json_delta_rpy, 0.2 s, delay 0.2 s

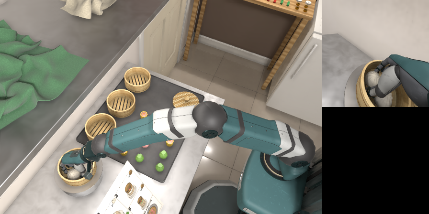R 706 375 83, -3 25 -97, 98 18 2, 34, tips 15 14 125, 15 80 126, 6 45 63. Base. Camera 300 545 1016, 24 -54 -81, -87 -49 7

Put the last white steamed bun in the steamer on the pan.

{"arm": {"position": {"x": 0.0, "y": -0.3, "z": 14.3}, "index": {"index_x": 0.2, "index_y": -1.3, "index_z": 0.0}, "middle": {"middle_x": 0.0, "middle_y": 0.7, "middle_z": 3.6}}}
